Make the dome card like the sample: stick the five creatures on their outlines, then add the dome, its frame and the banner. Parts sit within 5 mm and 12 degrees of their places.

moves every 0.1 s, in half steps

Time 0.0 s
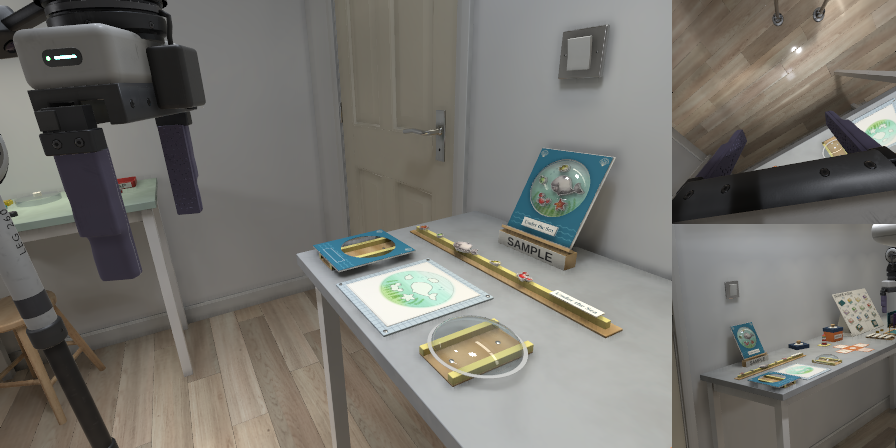C520 R466524314500600499498501600110e385488281

hold
B505500500
B516501500
B532502500
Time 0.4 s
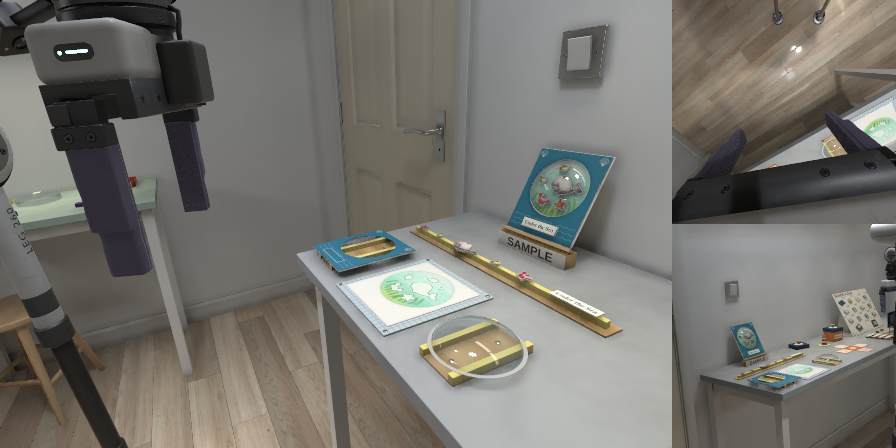C520 R469524314501600499498501600110e387488281

B547503500
B557503501
B560503501
B556503500
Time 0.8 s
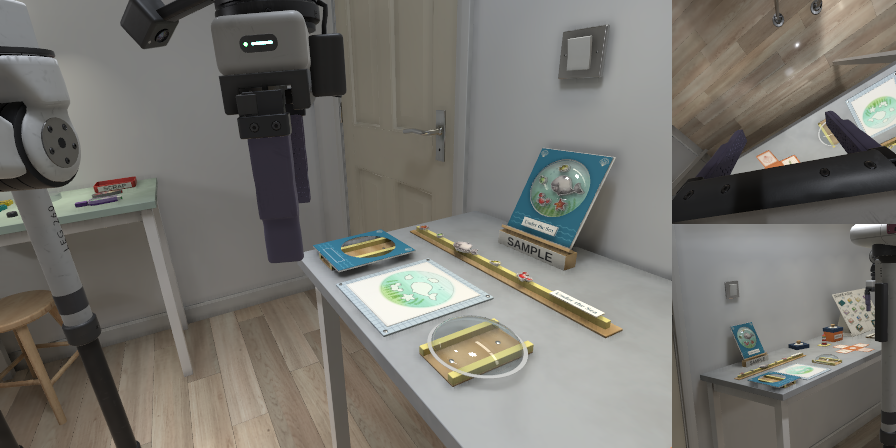C520 R493524316500600499498501600110e409488282

B548502500
B535502500
B519501500
hold
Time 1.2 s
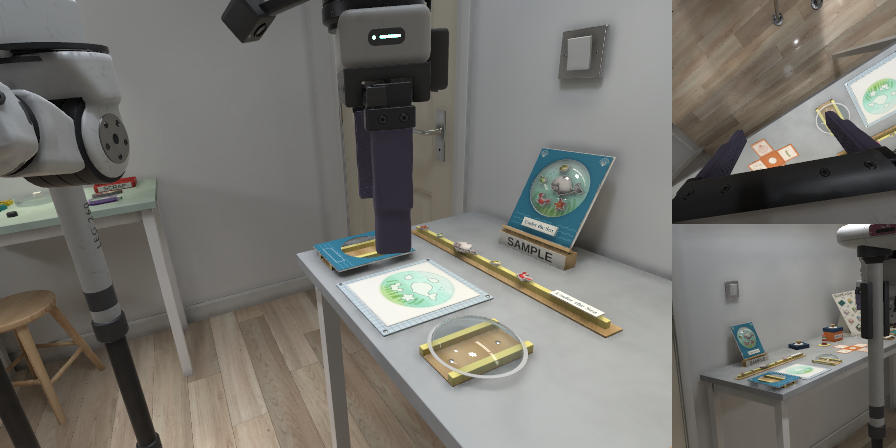C520 R506524317500600499498501600110e424488284

hold
hold
hold
hold
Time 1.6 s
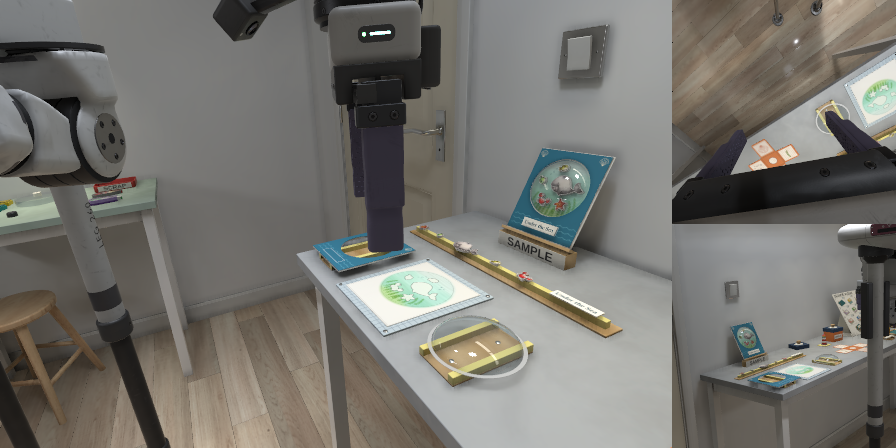C520 R505524317500600499498501600110e424488284

hold
R500500503500500500460
R508506516500506500460
R516514536500512500460
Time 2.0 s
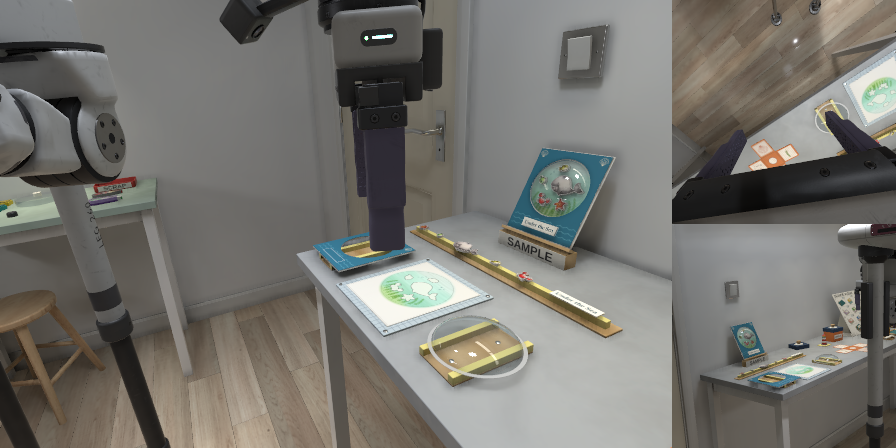C520 R506525319500600499501501600110e425488284

R529524564500516500500
R540532586500518500500
R544536598500520500460
R544538601500520500472
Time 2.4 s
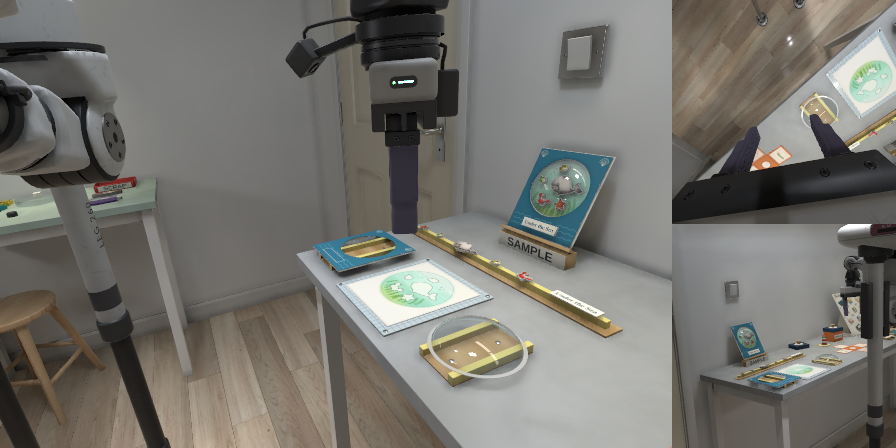C520 R514531336500600499514501599070e437487287

R543538600500520500500
R544538598502520499500
R544538598502522499500
R544540598502520499500
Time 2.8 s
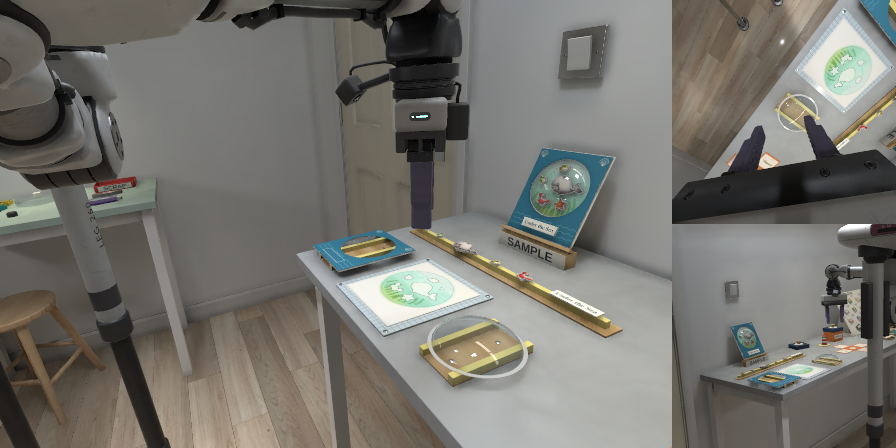C520 R523539356500600499528501596055e455486294

R544540598500520500500e586498554
R544540598500520500500e582498559
R544540598500520500500
R544542598502520499500
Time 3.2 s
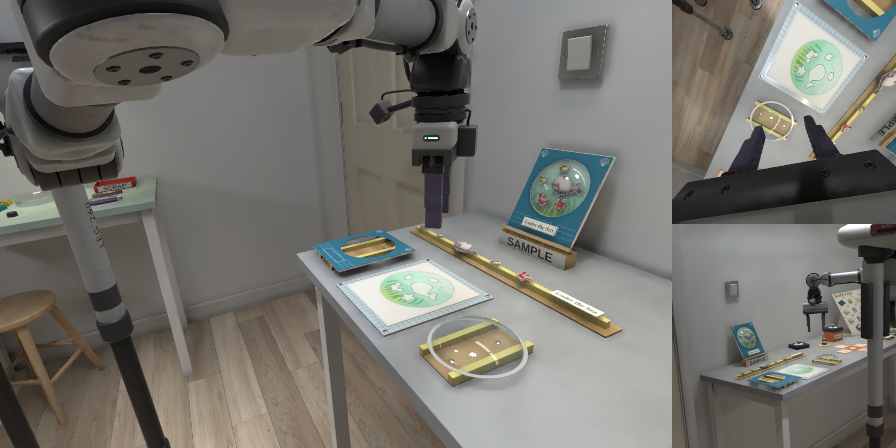C520 R532548376499600499542501591055e473486306

R543544597502520499500
R544544595502520499500
R544546595500520500500
R543548597500520500500
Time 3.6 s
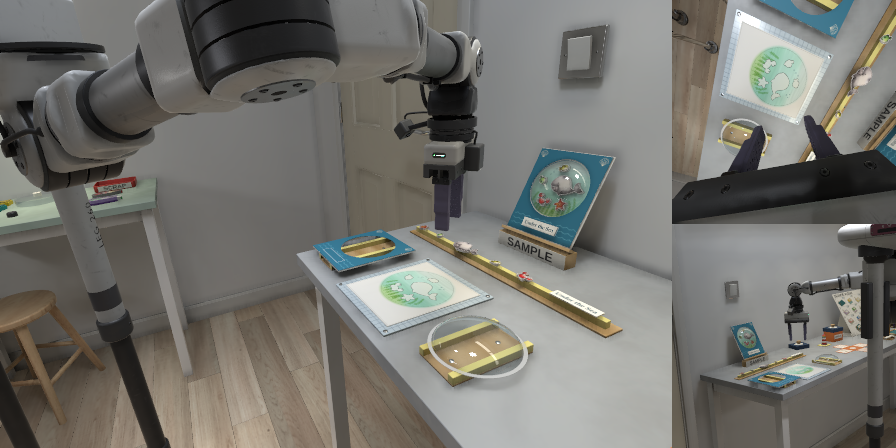C520 R542557396499600500554501584055e488491321

R542548595500520500500
R542550592502522499500
R542552592500522497500
R542554592500520497500
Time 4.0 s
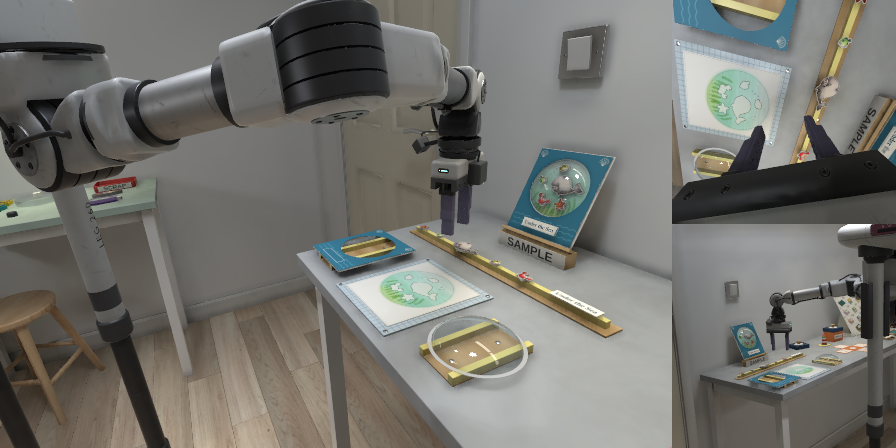C520 R551567415500600500567500575055e499497339

R541558591500520500500
R540562584500520500500
R531552563500518497500
R520538540500514497500
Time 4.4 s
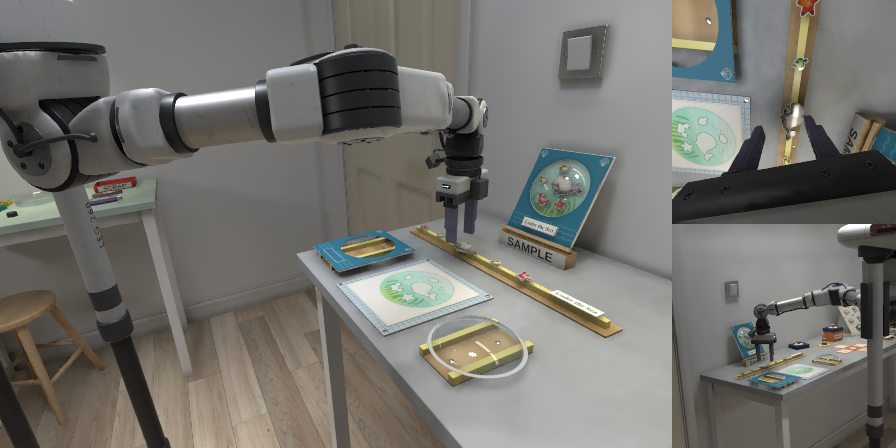C520 R558578430500600500576500565055e504505358

R510518518
R504506507
hold
hold
R504504502502502499500
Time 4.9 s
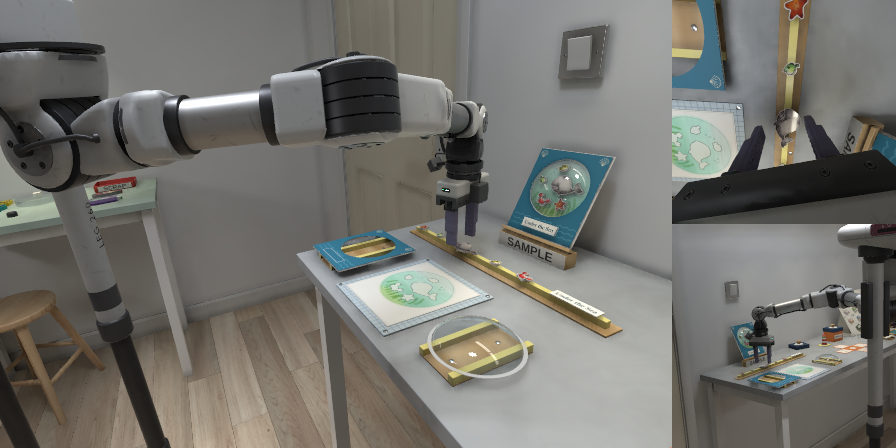C520 R559580432500600500577500564055e505507361

R508510504
R505514503500502497500
R501514502
R500516500
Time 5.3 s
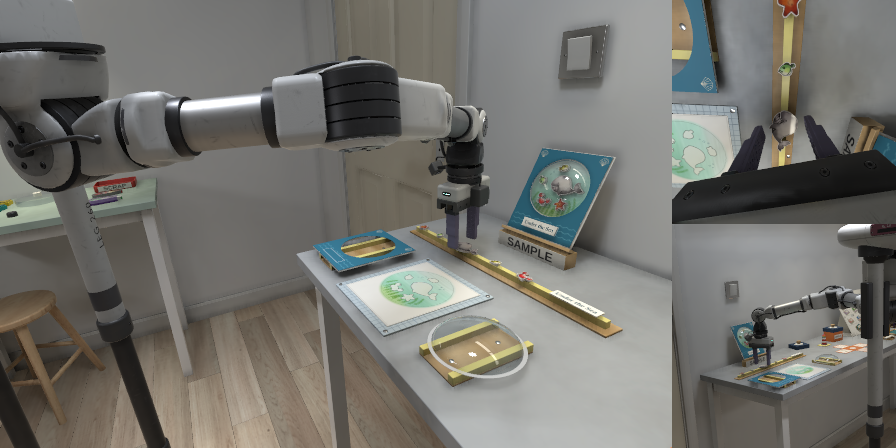C520 R560582433502600500578498563055e505508362

R500516500
R500510500
hold
hold
R500500500500500500484
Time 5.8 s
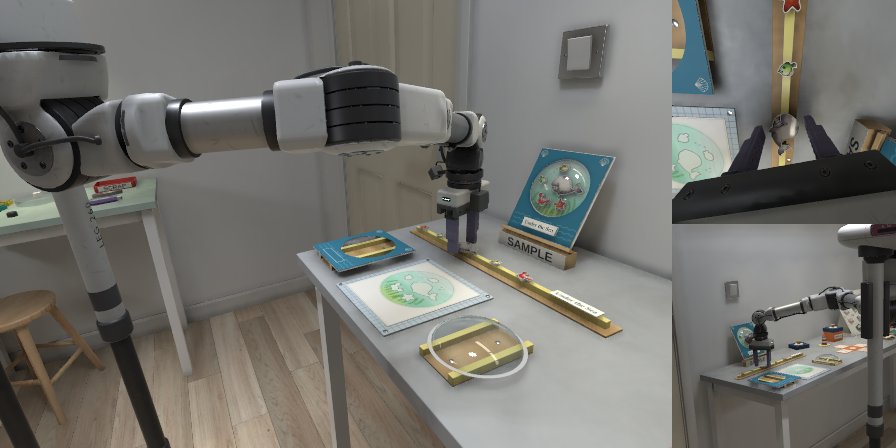C520 R560584432502600500578498563055e505509362

hold
hold
hold
hold
hold
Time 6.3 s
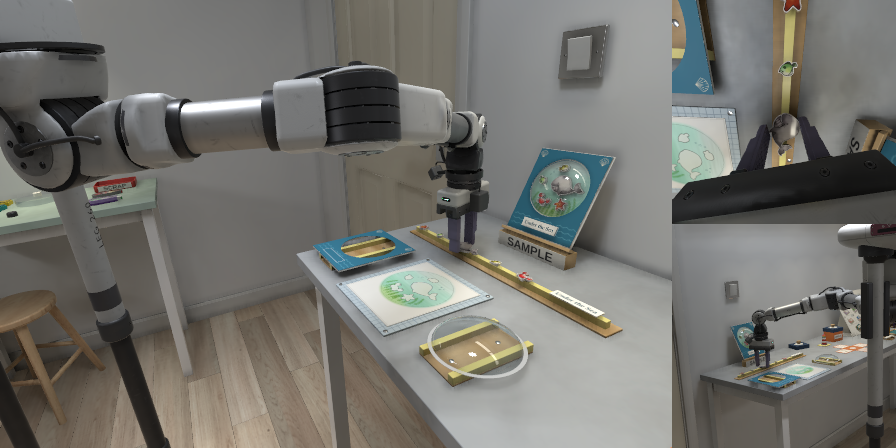C520 R560584432502600500578499563041e505509362

hold
hold
R500488500
R497478497
R482472478
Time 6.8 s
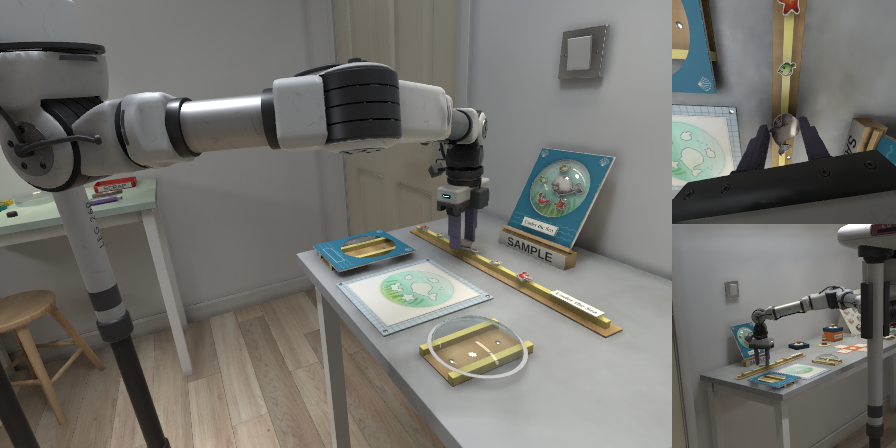C520 R560582432502600500578498563041e505508361

R463478458
R445484436
R436492425
R431498419501500502500
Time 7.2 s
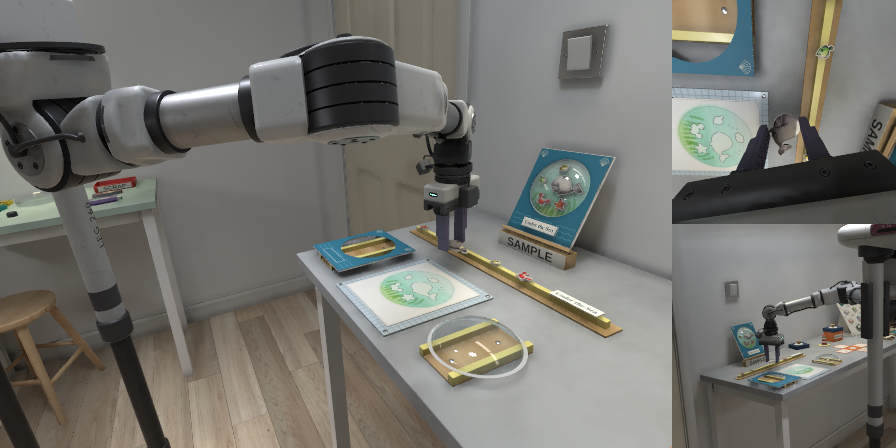C520 R550579421502600500578498563041e502503346

R430500418
R429504419
R432510424
R449520441
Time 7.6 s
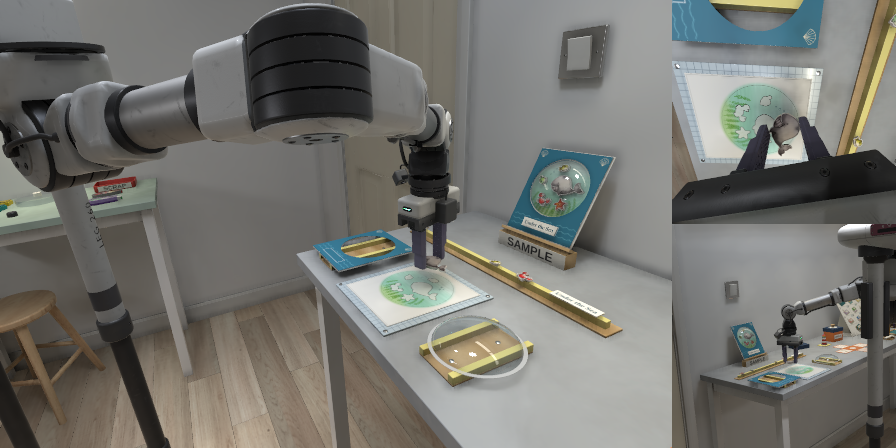C520 R535580405502600501578498563041e493500327

R468524464
R486518486
hold
hold
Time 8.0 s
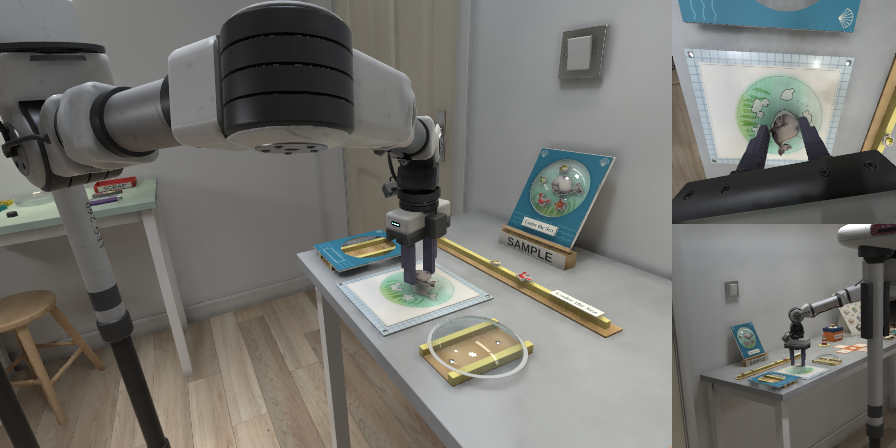C520 R531583400502600501578498563041e491501323

hold
R500514497
R501526494
R500526497
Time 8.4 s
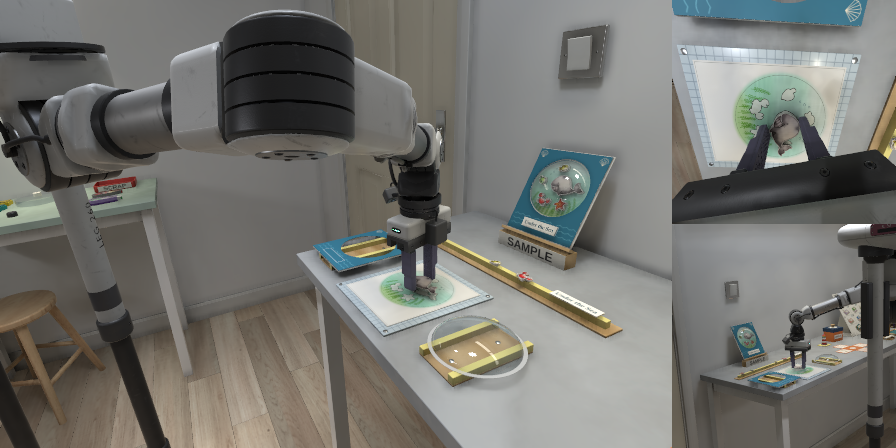C520 R531586400501600500578499563041e491502323

R500514500500500500505
R498506501
hold
hold
R500498500
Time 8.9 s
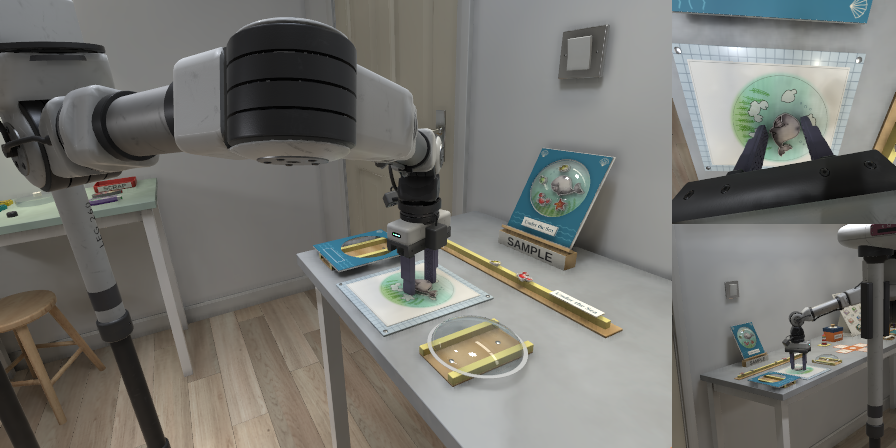C520 R531588400501600500578499563046e491503323

R500488500
R504480502
R519484510
R533494522
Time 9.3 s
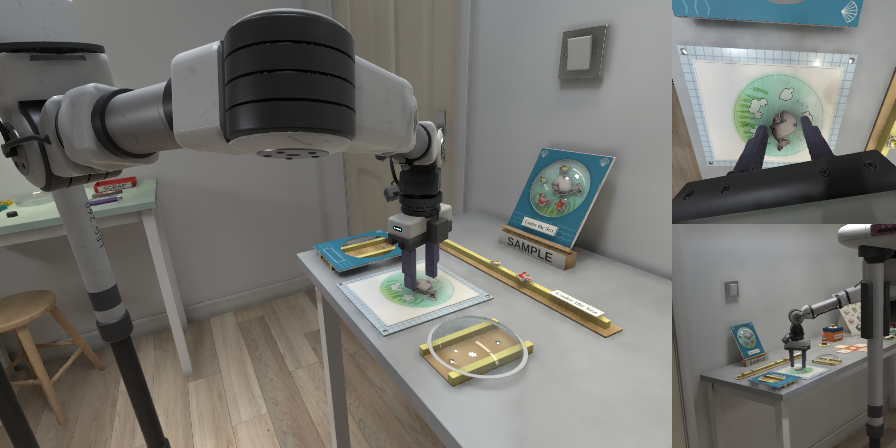C520 R532585400501600500578499563046e492502323

R528506518
R512512508
R500512500
R500508500
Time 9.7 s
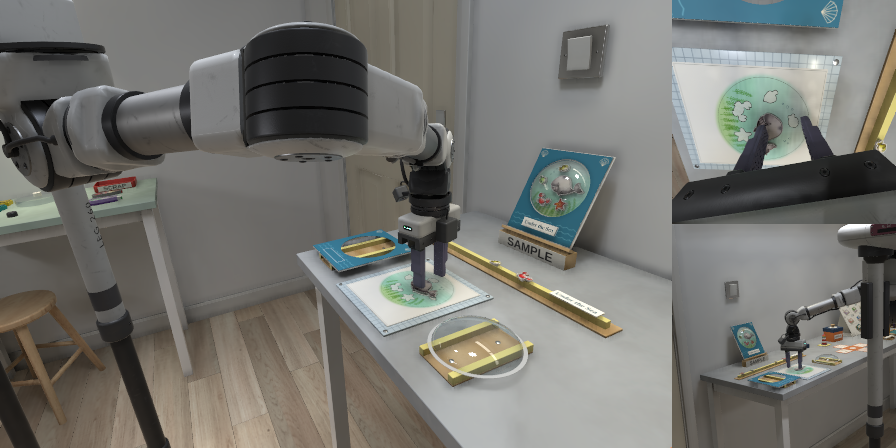C520 R536586403501600500578499563046e494503327

R500506500
hold
hold
R500488500500500500500
R503470500500500500497
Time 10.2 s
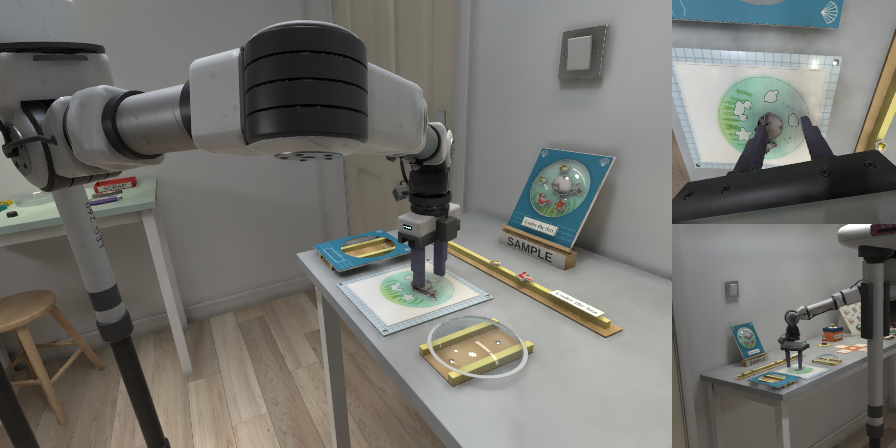C520 R536585403501600500578499563046e494503327

R522458498500496500500
R543460493500492500500
R572472490500490500500
R588486488500488500500
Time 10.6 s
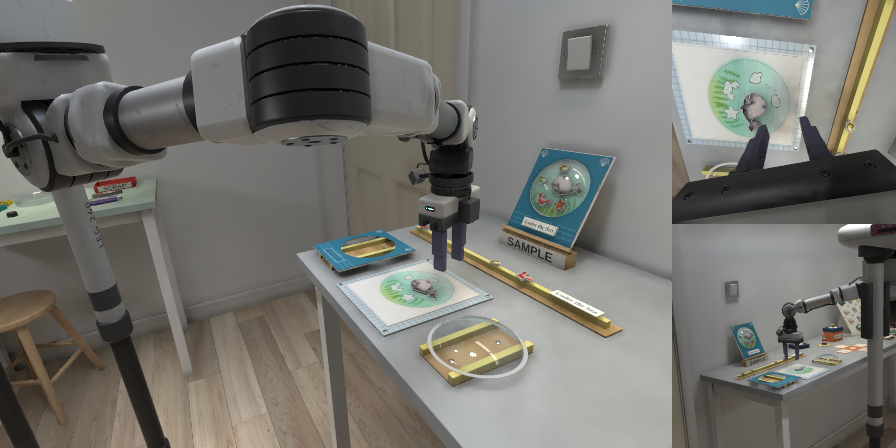C520 R546578401501600500575499567043e494500329

R598496487500488500500
R600500486499488498500
R600504486499486498500
R594508485499486498500
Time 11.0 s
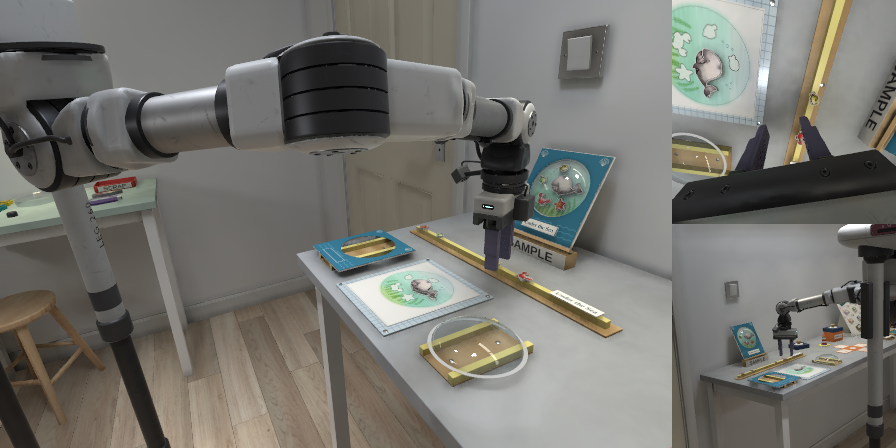C520 R566578398501600500568500573043e499504338

R574512489499488498500
R549516494500492497500
R523512497
R509506498500498500500
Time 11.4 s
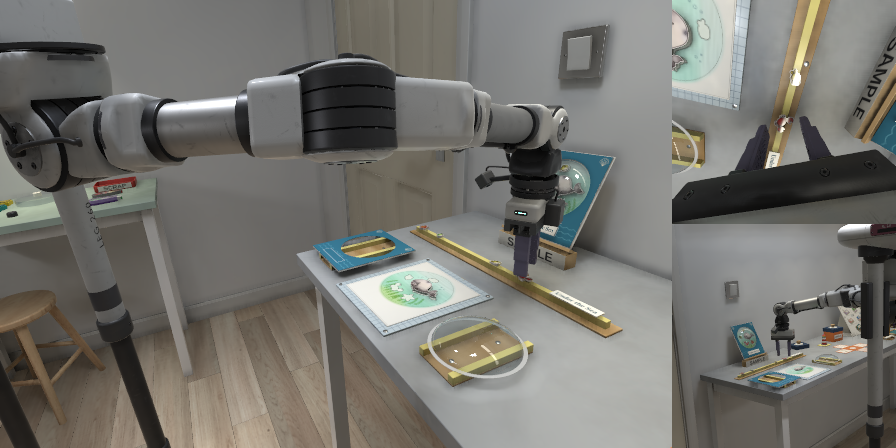C520 R575580396501600500564499577043e502508345

hold
hold
R498510501
R498520501500498497500
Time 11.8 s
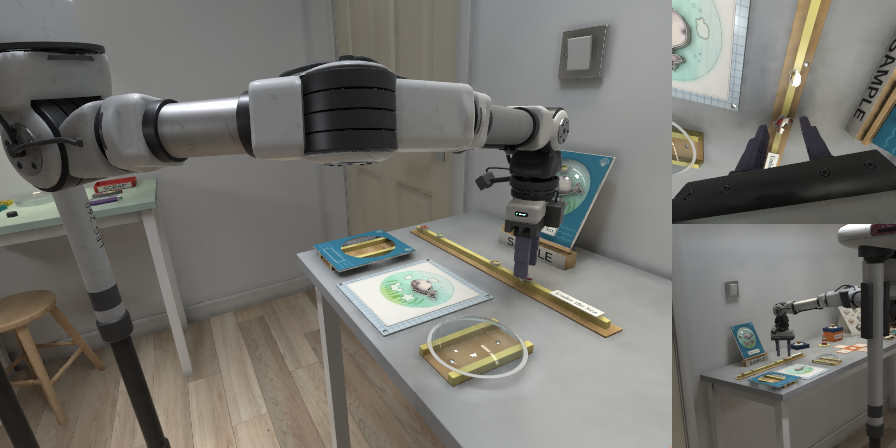C520 R575581397501600500564499577043e502509345

R498524501
R500518500500500500500
R498510501
hold
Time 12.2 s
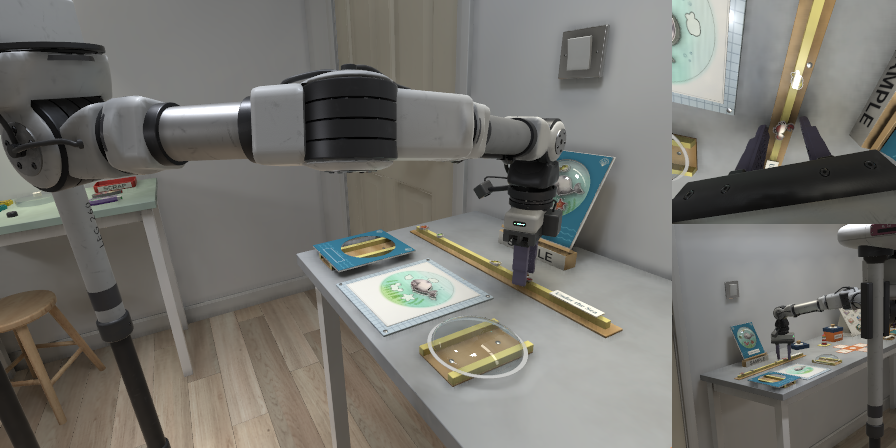C520 R575585397501600500563499577043e502511345

hold
R500500500500500500483
hold
hold
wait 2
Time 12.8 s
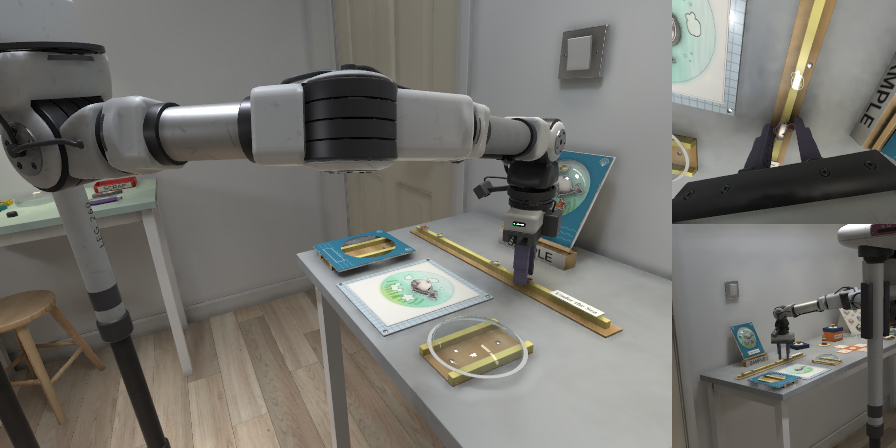C520 R575585397501600500563499577029e502511345

hold
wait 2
R501488502
R497476500
R473472502
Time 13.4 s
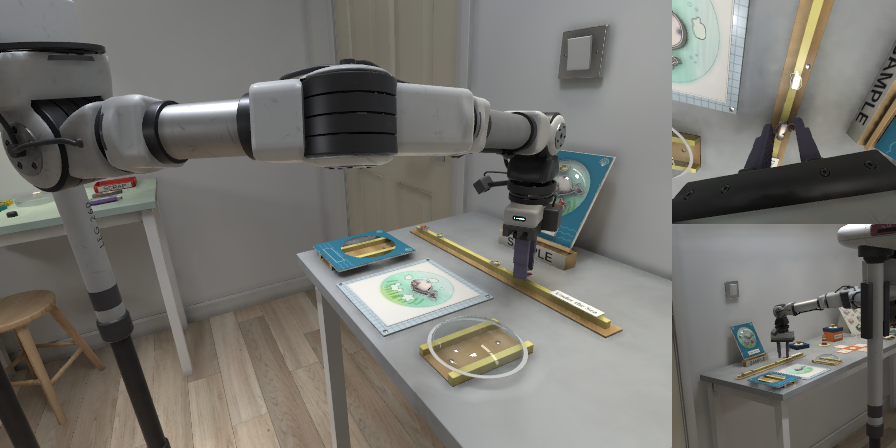C520 R574582397501600500564499577029e502509345

R444478504500502500500
R417484509500504500500
R401490508500504500500
R392496510500504500500
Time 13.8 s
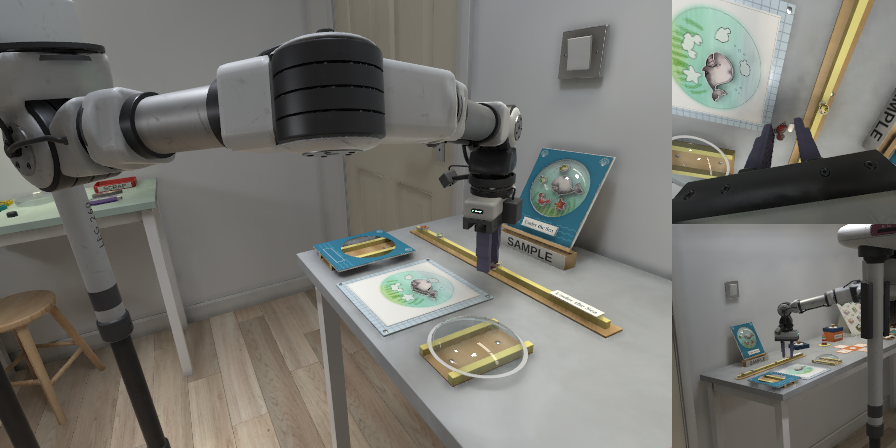C520 R557579399502600500565499576029e498504335

R390500510501506502500
R390500510501506502500
R391502509501506502500
R392506510500504503500
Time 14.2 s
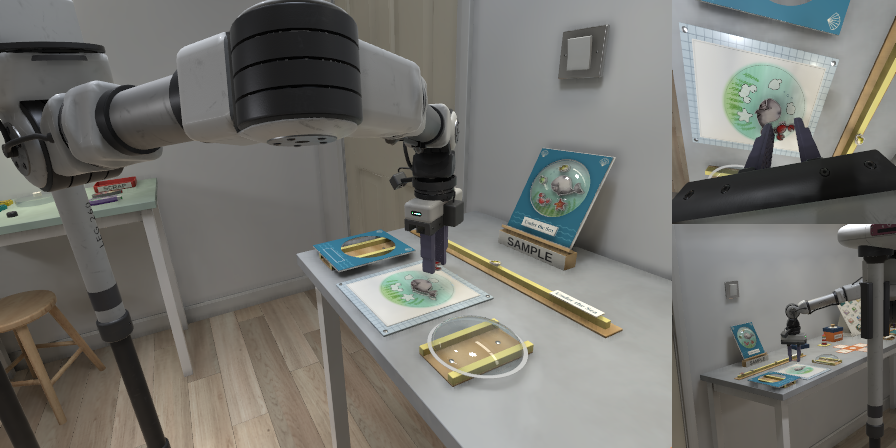C520 R535579401502600500568498573029e492500325

R397514509500504503500
R424522508501504502500
R454526504500504500500
R481520502
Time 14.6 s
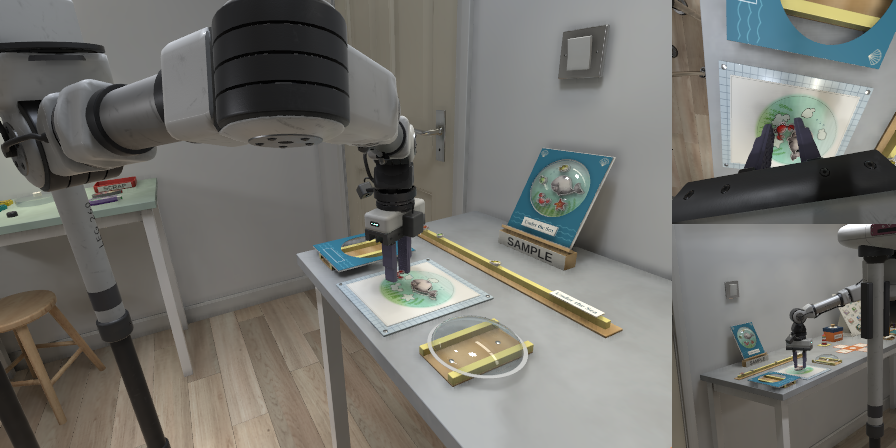C520 R521584403502600500570498572029e490499322

hold
hold
hold
R500502500501488502500
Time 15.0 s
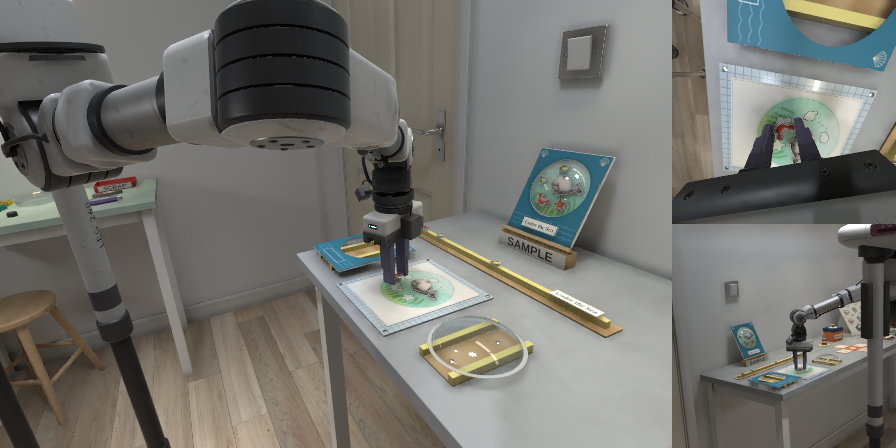C520 R521584403502600500569499572029e490500322

R499504498498476501500
R499506496498468501500
R497506497500470500500
R499508498500480500500
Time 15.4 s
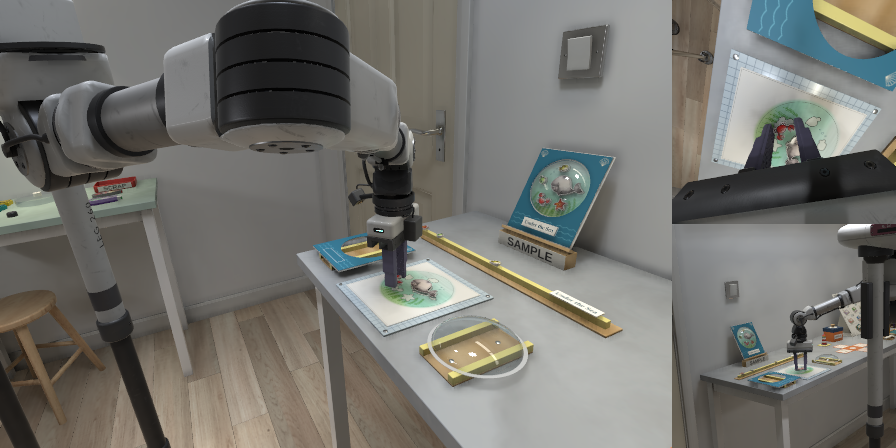C520 R521585402501600500554499584029e490500322

R499510498
R500510500
R500510500500500500505
hold
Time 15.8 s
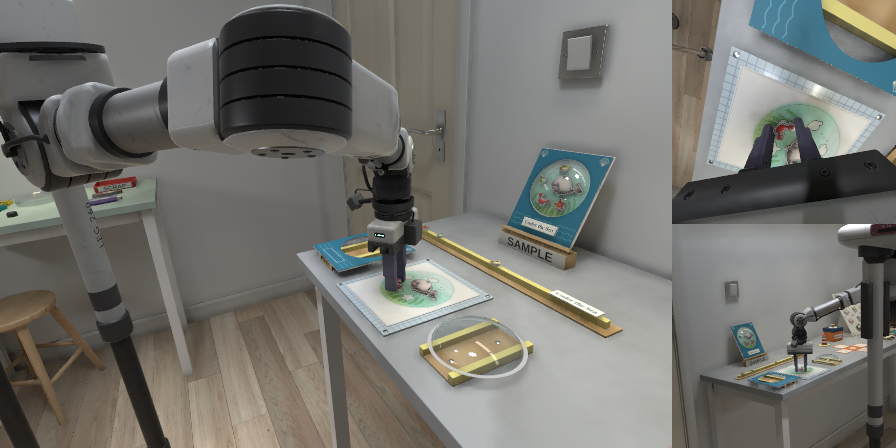C520 R521588402501600500552500586029e491501322

R500504500
hold
R500498500
R500488500
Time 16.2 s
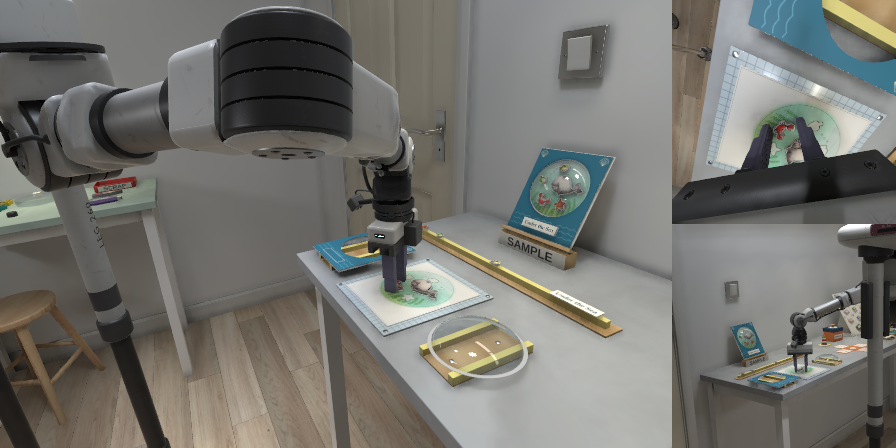C520 R521587402501600500552500585034e491502322

R499480496
R489482478
R481492461
R483504467
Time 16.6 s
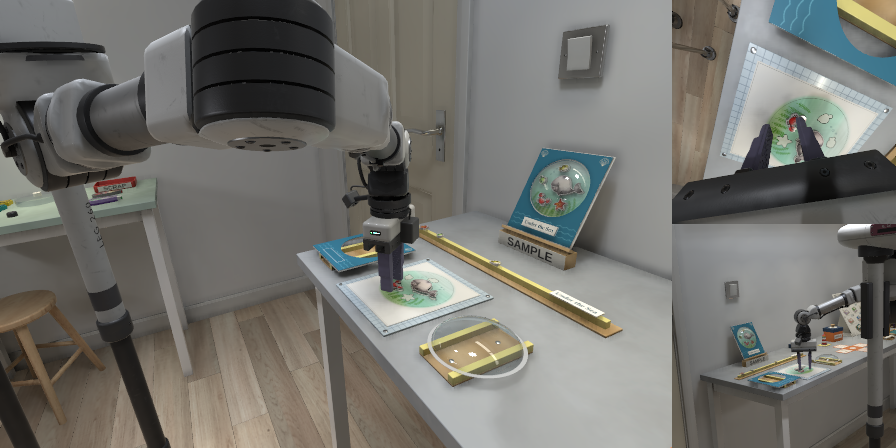C520 R518585397501600500552500585034e488499318

R491510486
R497512500
R501510502
R500506500
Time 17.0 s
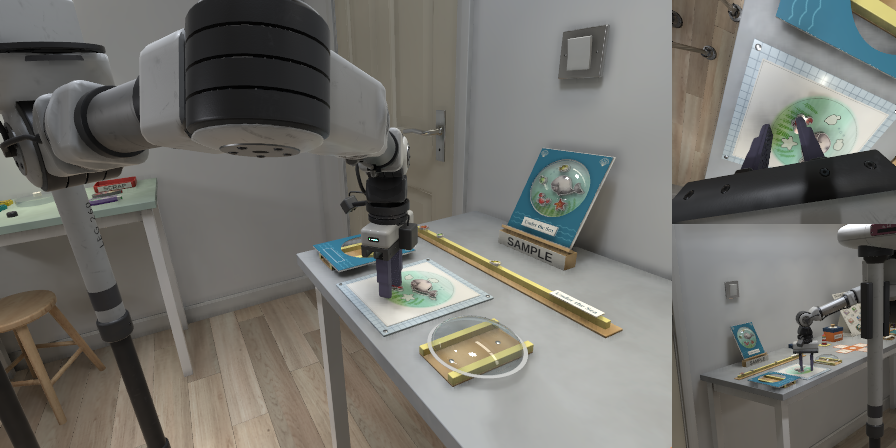C520 R518587397501600499552500585034e487500317

hold
hold
R500504500
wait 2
R500486500
R501468502500502500495
R508460509500512500500
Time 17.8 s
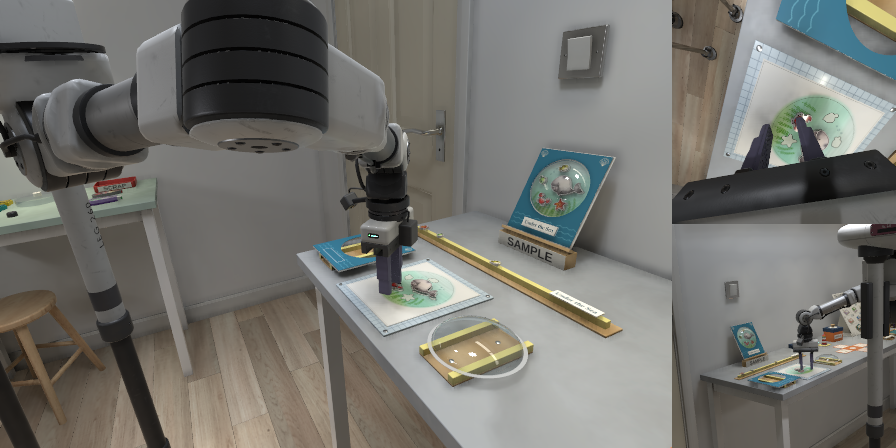C520 R518584397501600500552500585034e486498317

R515464521500522500500
R524476539500532500500
R533484553500538500500
R537492558500540500500
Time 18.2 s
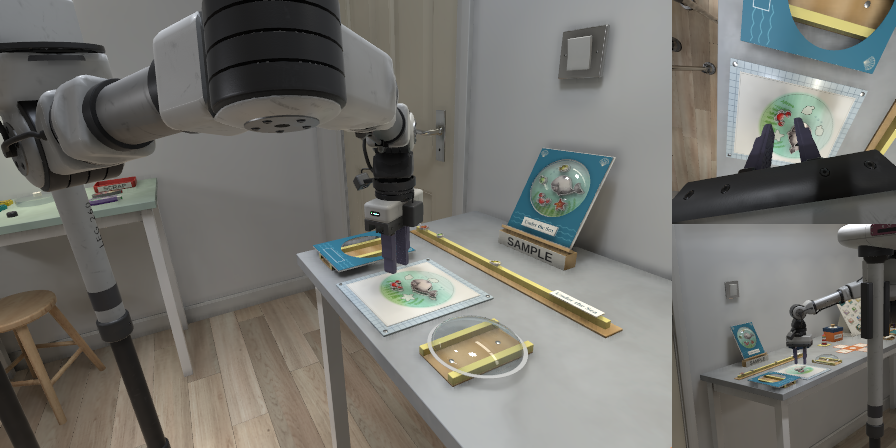C520 R522578404501600500569499573029e490496323

R538496559500540500500
R538500559500540500500
R538502559500540500500
R540502558500540500500
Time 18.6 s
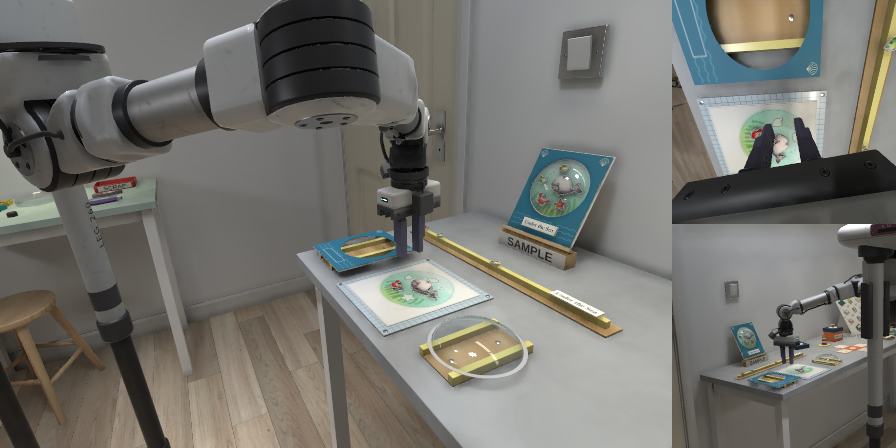C520 R530578416501600499586500550029e497498335

R538500559502540499500
R538500559502540499500
R538500559499540498500
R538500559499540498500
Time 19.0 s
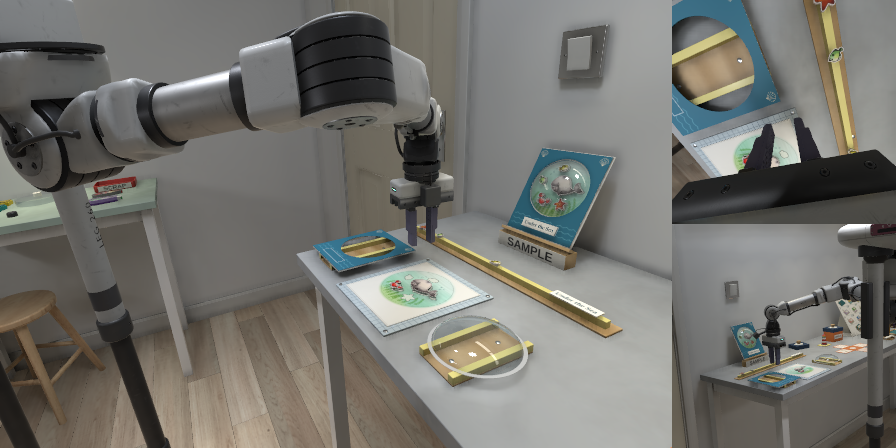C520 R538578428501600500597499524029e502499348

R538500559502540499500
R537502558502540499500
R537502558500540500500
R538504559500540500500
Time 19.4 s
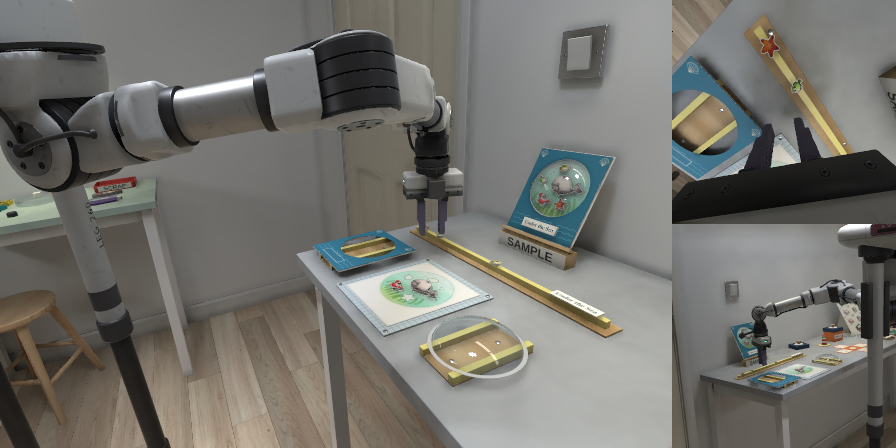C520 R546578440501600500600499495029e505502362

R538508556499540498500
R527512543500536497500
R517514527500528497500
R509508511502516499500
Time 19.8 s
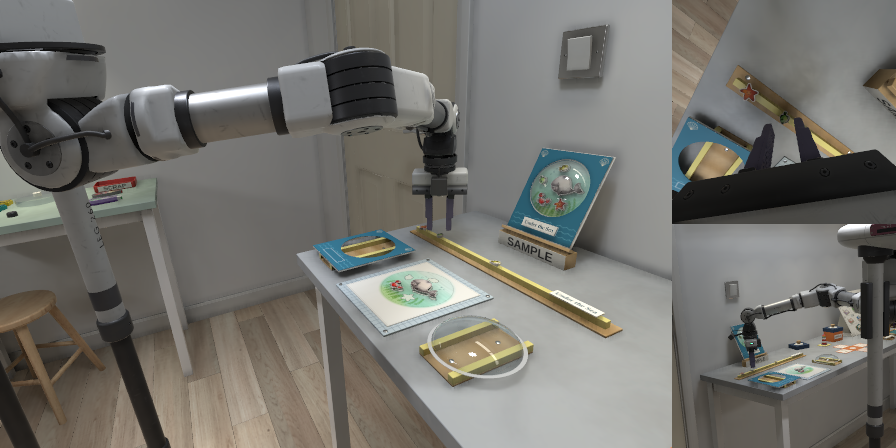C520 R552580449501600499595499470029e505505373

hold
hold
R500500500500500500500
hold
R500502500
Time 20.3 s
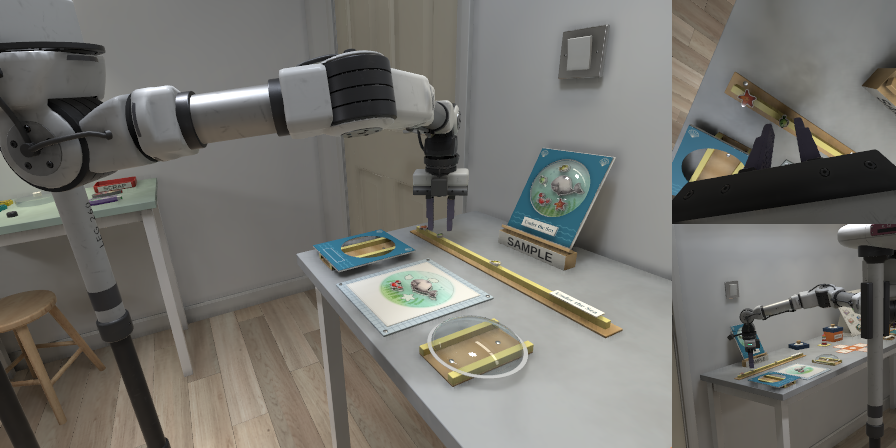C520 R552580449501600500595499468029e505505374

R500512500500502500500
R502520499500506500500
R503524500
R501518502
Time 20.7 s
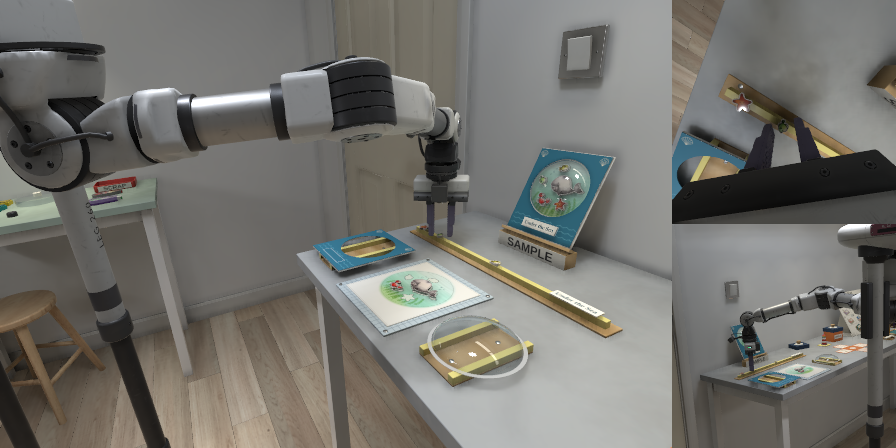C520 R553584449501600500594499465029e505507375

R498510501
hold
hold
R502500499500500500484
hold
